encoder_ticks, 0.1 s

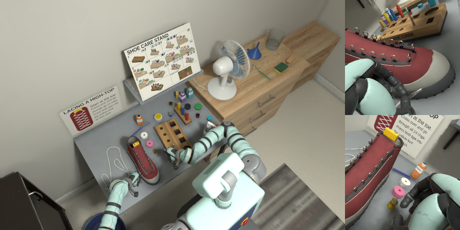R joints 65 40 -64 130 62 -114 138, 449 -21 144, 11 26 -96, 99 -6 10, 5, tips 15 27 90, 15 52 91, 5 36 62. L joints 41 64 -45 109 102 -53 4, 463 167 64, -16 -22 -96, -60 79 -8, 0, tips 15 -31 91, 16 -44 92, 5 -37 56. Torso joints 233. Base. Camera -18 365 1505, 42 -36 -83, -62 -78 3
2790,2503,1318,3528,2754,756,3615,5,15,27,90,15,52,91,5,36,62,2513,2775,1531,3290,3206,1446,2091,0,15,-31,91,16,-44,92,5,-37,56,233,0,0,2048

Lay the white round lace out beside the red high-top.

2790,2505,1318,3529,2752,760,3610,5,15,26,90,15,53,91,5,37,62,2504,2806,1531,3354,3101,1490,2271,0,15,-35,89,17,-40,89,5,-37,56,233,0,0,2048
